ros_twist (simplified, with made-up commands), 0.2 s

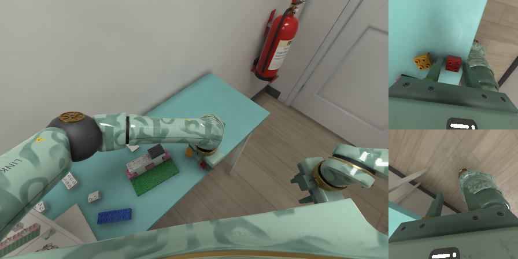R 202 -343 71, 1 1 -100, -100 3 -1, 48. L 353 -82 21, 0 1 -100, -84 -54 -1, 48. Base. Head -9 57. Camera 115 -11 620, 53 -8 -84, -15 -99 0

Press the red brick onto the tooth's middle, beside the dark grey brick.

right_twist: {linear: {x: 0.000, y: 0.000, z: 0.000}, angular: {x: 0.00, y: 0.00, z: 0.00}}
right_gripper: {position: 0.048}
left_twist: {linear: {x: 0.001, y: -0.003, z: -0.003}, angular: {x: 0.00, y: 0.00, z: 0.00}}
left_gripper: {position: 0.048}
cmd_vel: {linear: {x: 0.000, y: 0.000}, angular: {z: 0.00}}
head: {pan: 0.00, tilt: 0.00}
